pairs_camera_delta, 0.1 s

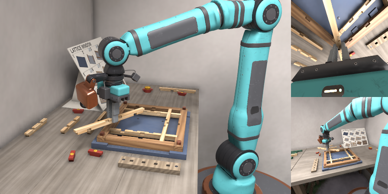R -110 70 953, -4 95 32, 72 25 -65, 13. Camera 1264, 4 -95 -32

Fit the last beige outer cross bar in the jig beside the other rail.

position x=+28 y=-18 z=+58 rotation rx=+0.9 ry=-16.8 rz=-6.3 grip=-13
